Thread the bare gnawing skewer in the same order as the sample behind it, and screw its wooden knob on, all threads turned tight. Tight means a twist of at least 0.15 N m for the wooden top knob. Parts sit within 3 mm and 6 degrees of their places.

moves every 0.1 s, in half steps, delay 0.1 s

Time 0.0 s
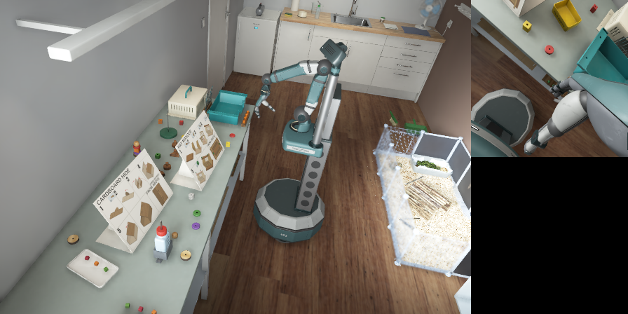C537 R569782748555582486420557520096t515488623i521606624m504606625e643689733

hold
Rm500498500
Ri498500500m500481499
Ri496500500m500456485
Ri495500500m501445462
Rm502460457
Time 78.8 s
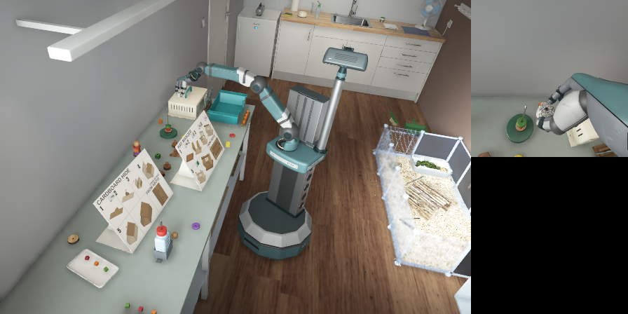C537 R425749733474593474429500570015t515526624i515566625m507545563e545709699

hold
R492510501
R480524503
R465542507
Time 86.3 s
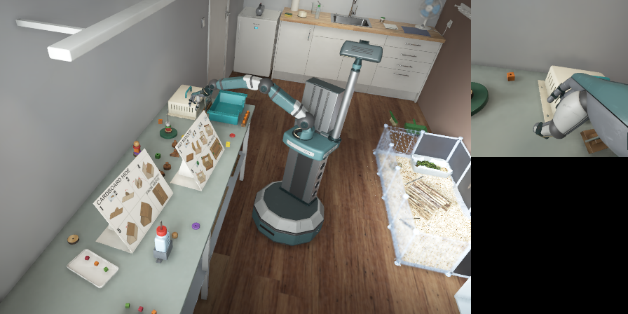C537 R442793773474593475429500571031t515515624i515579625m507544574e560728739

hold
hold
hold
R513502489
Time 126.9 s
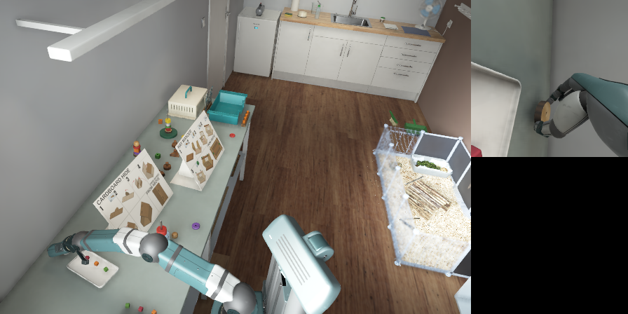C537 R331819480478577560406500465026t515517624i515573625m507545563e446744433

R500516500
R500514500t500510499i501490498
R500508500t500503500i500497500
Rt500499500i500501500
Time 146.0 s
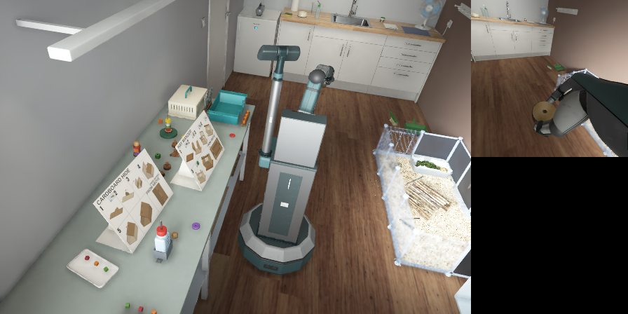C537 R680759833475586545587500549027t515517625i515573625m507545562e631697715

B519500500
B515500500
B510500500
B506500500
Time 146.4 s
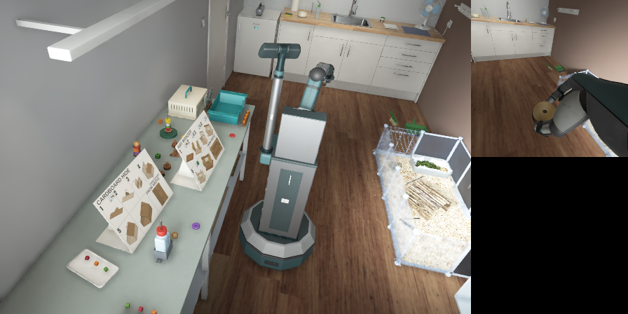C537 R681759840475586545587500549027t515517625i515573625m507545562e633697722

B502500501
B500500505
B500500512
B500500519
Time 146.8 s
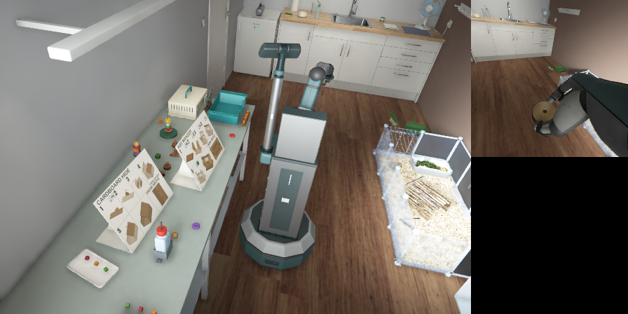C537 R679759841474586545587500550027t515517625i515573625m507545562e632697722

B500500526
R497500500 B500500532
B500500538
B500500544
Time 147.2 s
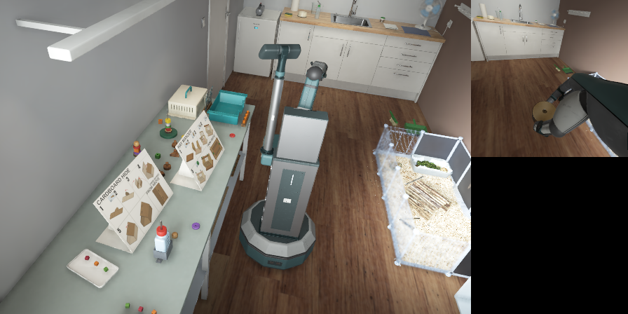C537 R662759847470586542581500558027t515517625i515573625m507545562e627697724

B500500550
B500500556
B500500560
R497498500501498498500 B500500565
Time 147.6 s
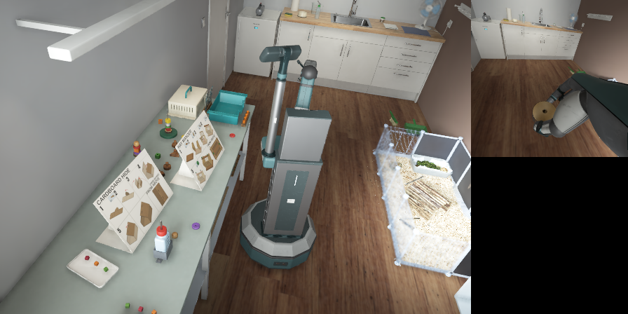C537 R632759853463586536571501571027t515517625i515573625m507545562e618697726

B500500569
R500500500500500500500 B500500573
R500500500 B500500576
B500500578
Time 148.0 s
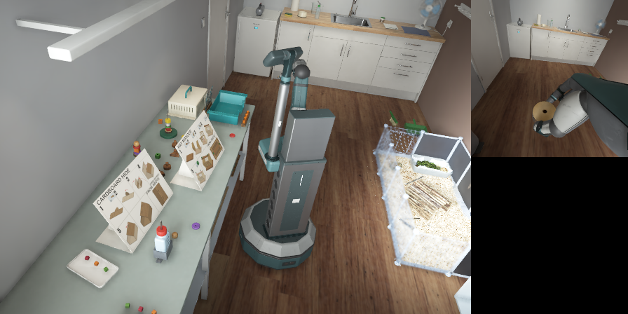C537 R592759853456586527553500585027t515517625i515573625m507545562e606697726

B500500580
B500500582
B500500583
B500500584
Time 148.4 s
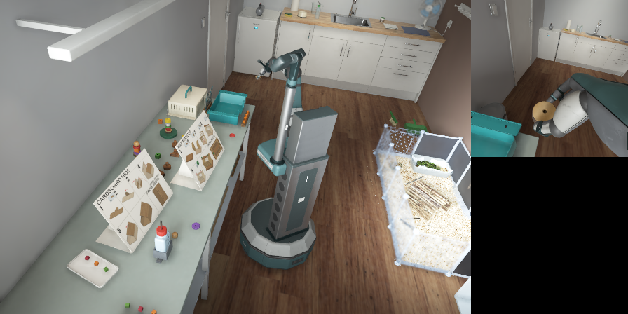C537 R548759842451586516530500595027t515517625i515573625m507545562e593697723

B500500584
B500500584
B500500582
Rt500514498 B500500580
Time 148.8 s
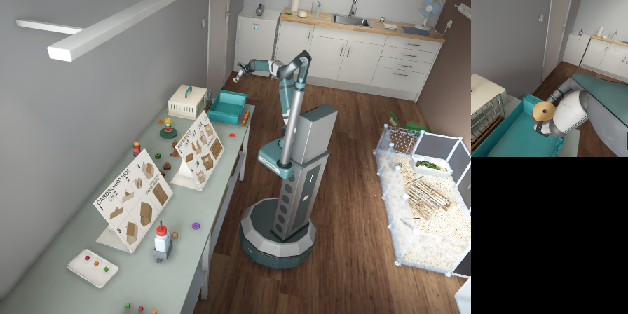C537 R507759820448586503505500600027t515517625i515573625m507545562e581697716

B500500578
B500500575
B500500572
B500500568
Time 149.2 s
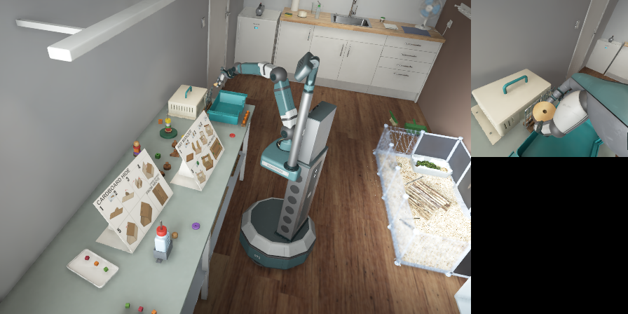C537 R476759792449586491482500598027t515517624i515573625m507545562e571697708

B500500563
B500500558
B500500553
R502500501 B500500548
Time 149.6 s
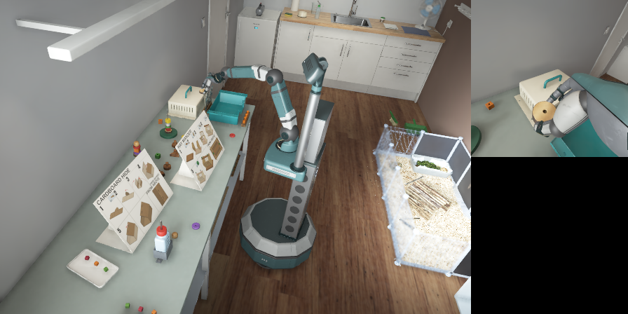C537 R456759766452586482465500594027t515517624i515573625m507545562e565697700

B500500542
B500500536
B500500530
B500500523
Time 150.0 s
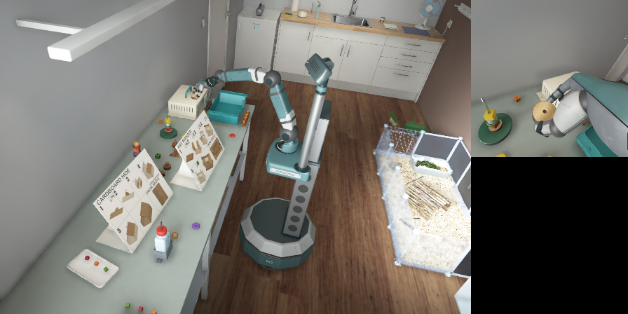C537 R447759748454586476454500589027t515517624i515573625m507545562e563697695

B500500516
R500500503 B500500509
B502500503
B513500500
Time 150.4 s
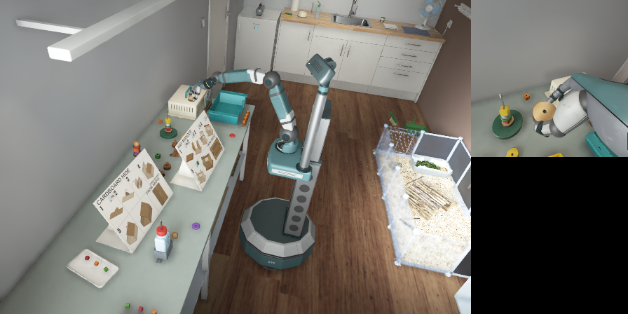C537 R444759742455586475451500587027t515517624i515573625m507545562e562697693

B527500500
B536500500
B534500499
B521500499
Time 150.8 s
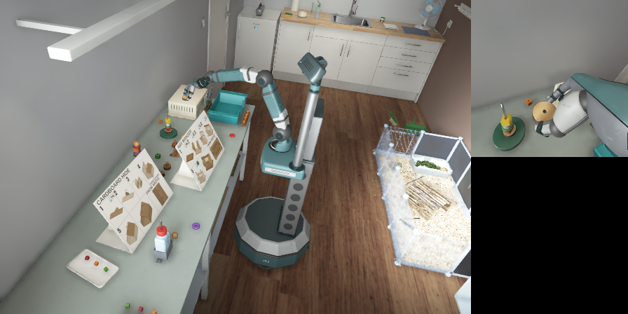C537 R431760746455586475452500587027t515517624i515573625m507545562e549697696

hold
hold
hold
hold
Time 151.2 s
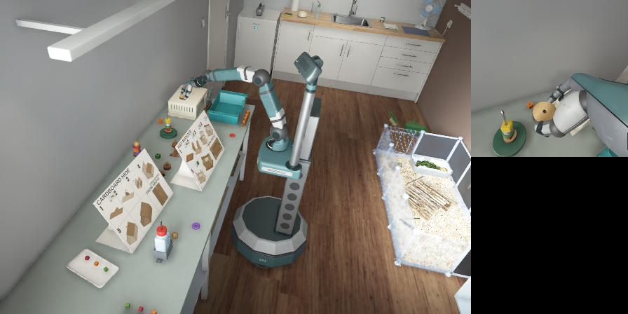C537 R430759746455586475452500588027t515517624i515573625m507545562e547697697

hold
Rt502514498
hold
hold
R491504496500498500500
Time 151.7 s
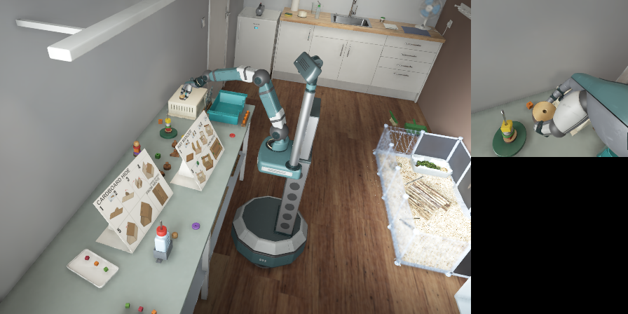C537 R430759746455586475452500588027t515517625i515573625m507545562e547697697

R478510489500496500500
R461520479500494500500
R450528470500492500500
R444528469500492500500
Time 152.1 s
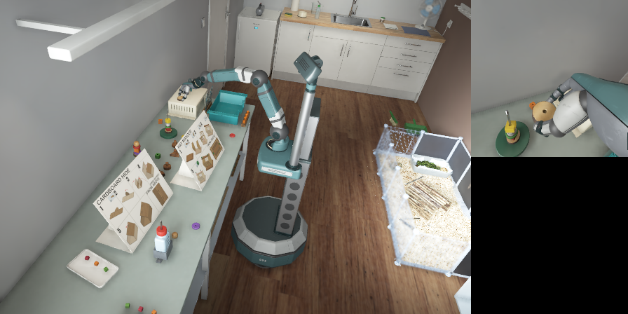C537 R424762743456586474449500586027t515517625i515573625m507545562e541700697

R445526470500492500500
R461524479
R481522489499498502500
R494512495
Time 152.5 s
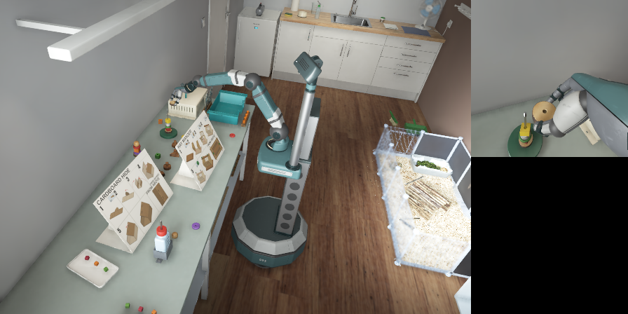C537 R414768738458586471445500583027t515517625i515573625m507545562e534705698

hold
hold
hold
R490500493500498500500
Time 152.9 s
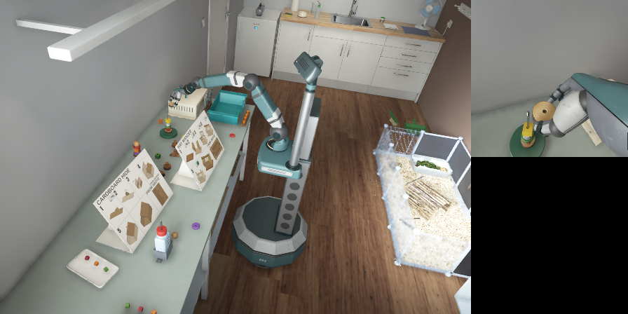C537 R414769737457586471445500583027t515517625i515573625m507545562e534705698

R479502485500496500500
R471506481500494500500
R471506481
R476508485500496500500
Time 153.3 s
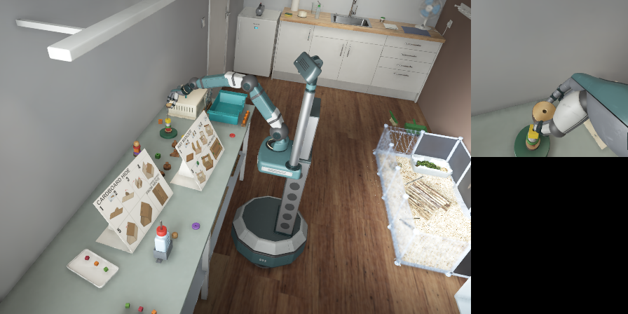C537 R408770734458586470442500581027t515517625i515573625m507545562e530708698

R484508488
R492512494
R497512498
R500512500
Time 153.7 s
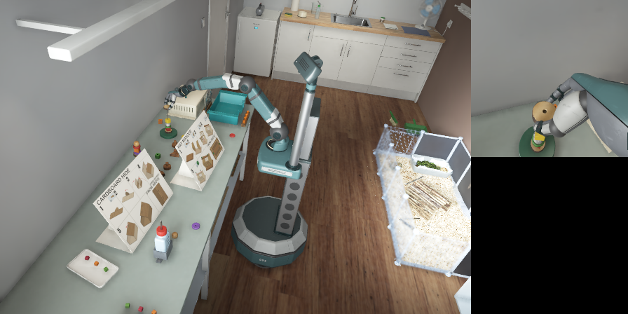C537 R406773732459586469441500581027t515517625i515573625m507545562e528710698

R500512500
R500516500
R500522500
R500532500
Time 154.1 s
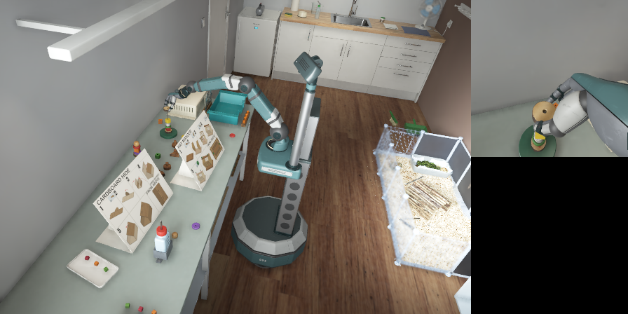C537 R406776732459586469441500581027t515517625i515573625m507545562e528710698

R502540501
R500548500
R500552500
R500544500
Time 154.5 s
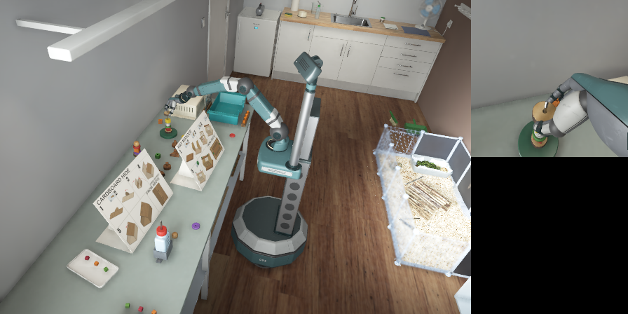C537 R406786732459586469441500581027t515517625i515573625m507545562e525713699

R500530500
R502518501
R502512501t501511498i501490498
R500506500t500504500i500497500
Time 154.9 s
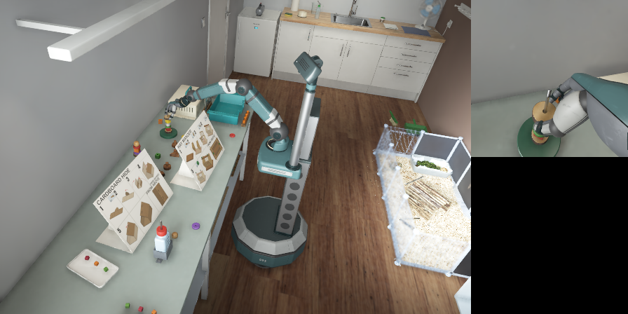C537 R406791732459586470441500581027t515517625i515573625m507545562e524714699

Rt500499500i500501500
Rt500497500i500503500
Rt500495500i500505500
Rt500492500i500509500m500499505
Rt500496500i500506500m500498507
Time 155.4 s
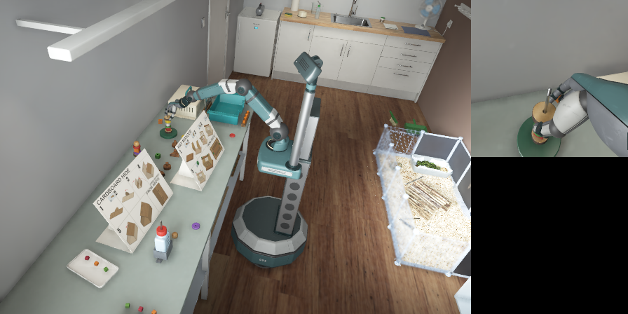C537 R406792732459586470441500581033t515513625i515578626m507545563e524714699

Rm500499508
Rt500501500m500500506
Rm500500505
hold
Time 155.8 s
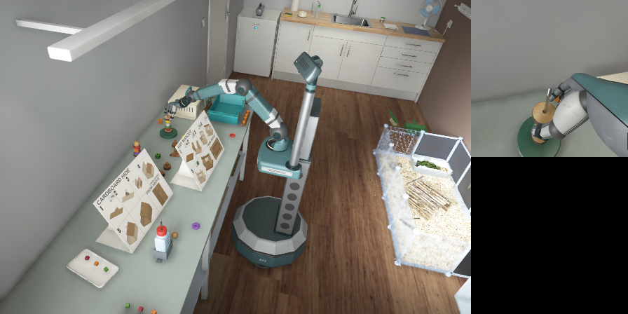C537 R406791732459586470441500581038t515510625i515583626m507544572e524714699

hold
R508488506
R519472514500502500500
R537454527500506500500
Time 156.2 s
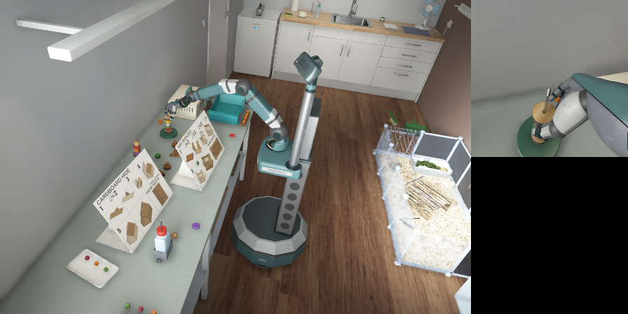C537 R407790733459586470441500581037t515511625i515583626m507543574e526712699

R550440530500508500500
R554432500500502500500t500504500i501495500m500500499
R552432464t500499500i501500500m499500500
R547436436500492500500t500505500i500495500
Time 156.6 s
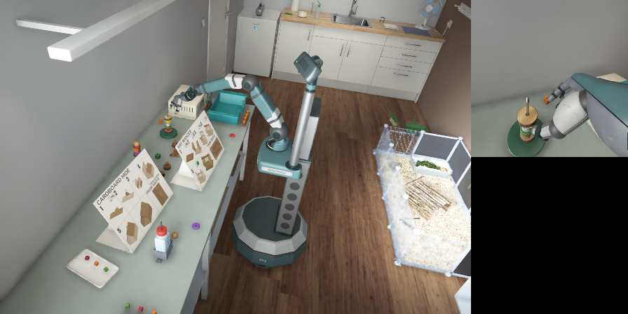C537 R417777735457586471444500583035t515512625i515581626m507543574e538702696

R541442421501488498500t500499500i500501500m500500501
R537450413501486498500
R536454407500486497500t500498500
R533454405500484497500
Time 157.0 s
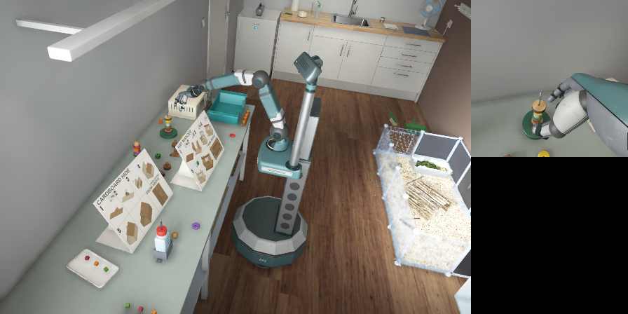C537 R427765718460586468437499578035t515512625i515581626m506543574e550694688

R531456404500484497500
R532460402501482498500
R533462400501480498500
R532464399501480498500
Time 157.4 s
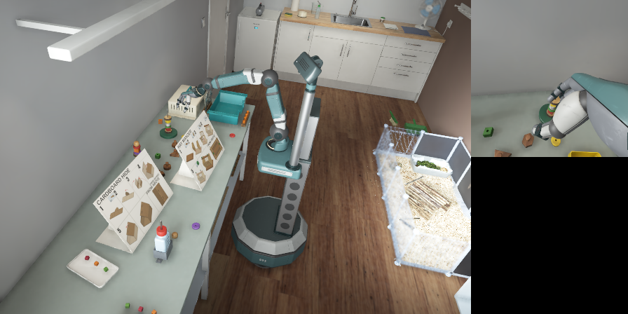C537 R434755697465587464428499569036t515512625i515581626m506543574e561690682

R530468398500480497500
R531470396500478497500
R533474395501478498500
R533478395501476498500
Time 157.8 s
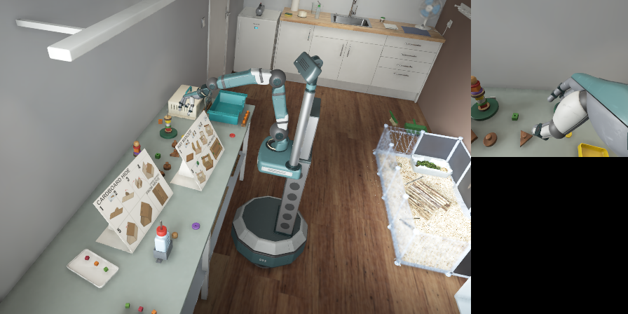C537 R442748676472588461418499557036t515512625i515581626m506543574e570688679

R531482394501476498500
R531488391501476498500
R532494389501474498500
R531500391501474498500
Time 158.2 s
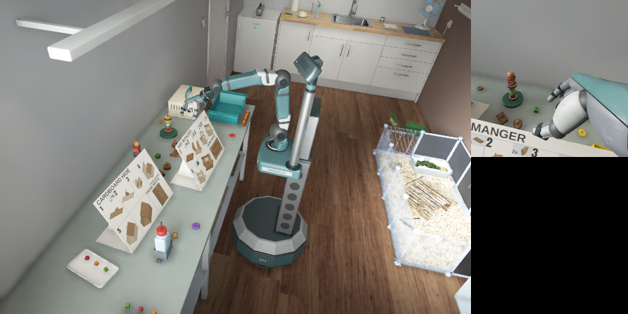C537 R449745654480588458409499542036t515512625i515581626m506543574e574687677

R531506391501474498500
R531514391501474498500
R531520391501474498500
R529526393501474498500
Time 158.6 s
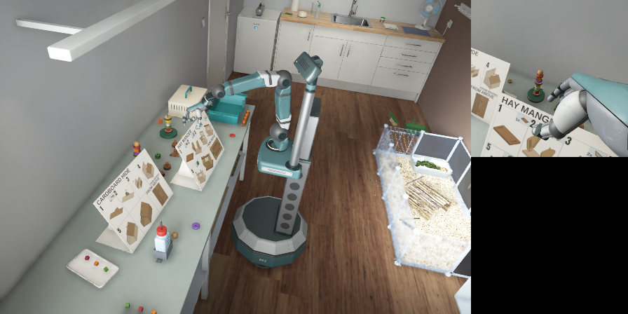C537 R456747632489589457403500524036t515512625i515581626m506543574e574688676

R527530393501476498500
R525538395501476498500
R527542396502476501500
R525548399502478501500
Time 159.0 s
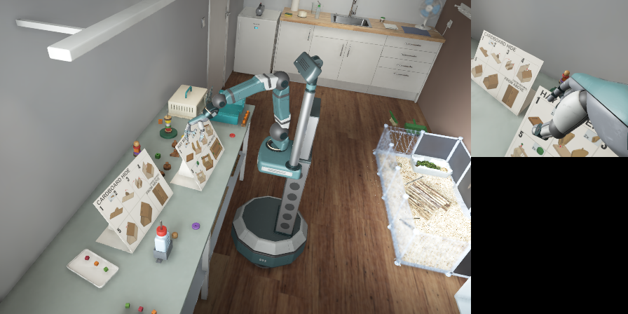C537 R462754610498590457400500506036t515512625i515581626m506543574e568689671

R523552401503478500500
R522554402501480498500
R523556405500482500500
R522560407500482500500
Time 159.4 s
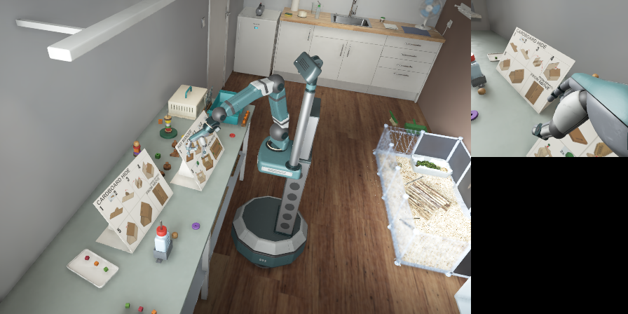C537 R467766589505591459401501490036t515512625i515581626m506543574e561691663

R520564408502482501500
R518566411502484501500
R517566413500484500500
R518568414500486500500
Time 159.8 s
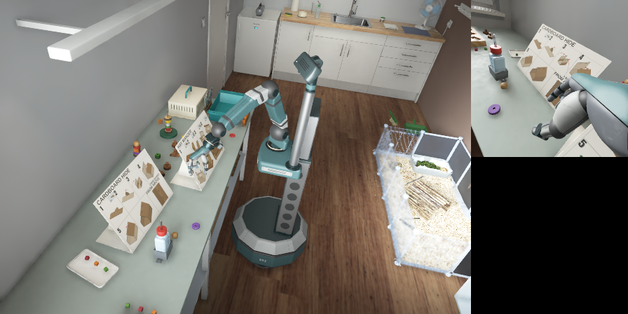C537 R471779570510592462403501477036t515512625i515581626m506543574e553697652

R517570416499486502500
R516570417499488502500
R515570422500488500500
R514572426500490500500
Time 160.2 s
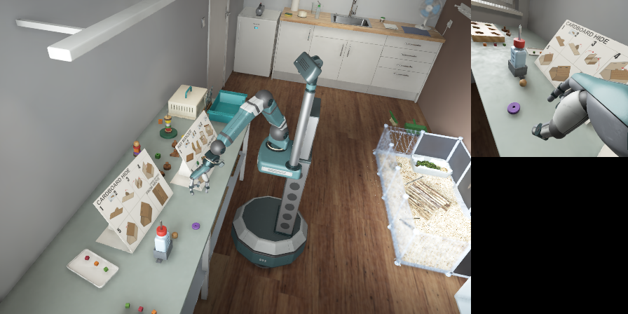C537 R474795552513592463406500467036t515512625i515581626m506543574e546707639

R511568434499492502500
R509554454499494502500
R506538475
R503518490
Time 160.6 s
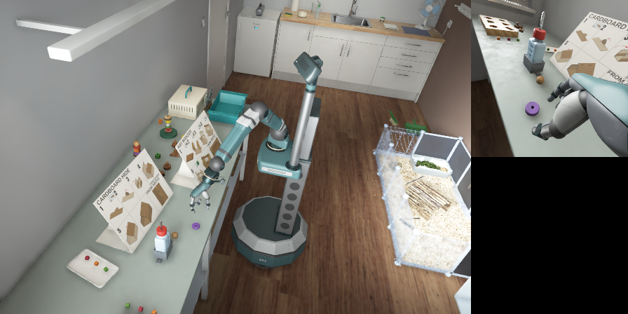C537 R476808540515592465408500461036t515512625i515581626m506543574e542715630

hold
hold
R500500500500500500500
hold
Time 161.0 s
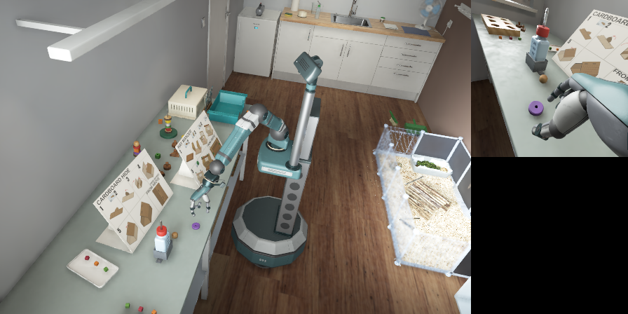C537 R477809539515592464408500461036t515512625i515581626m506543574e542716630

R496506492
R491512486
R485522474
R480530463500498500500
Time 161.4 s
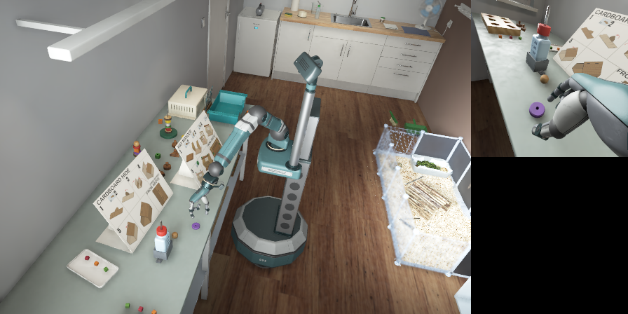C537 R475812535516592464408500461036t515512625i515581626m506543574e540720627

R482538467
R488540479
R494534491
R498526496
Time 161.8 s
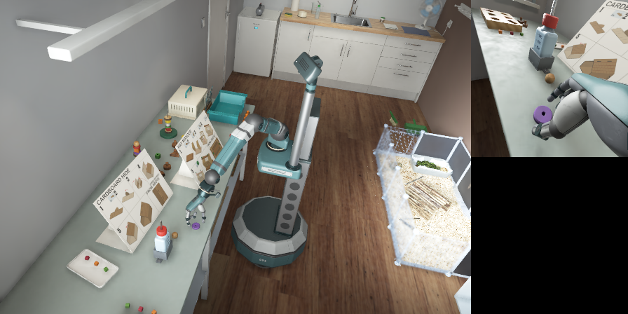C537 R472820530516592465408501460036t515512625i515581626m506543574e537728622

R498514499
hold
hold
Rt500506500i500494500
Rt500512500i500488500
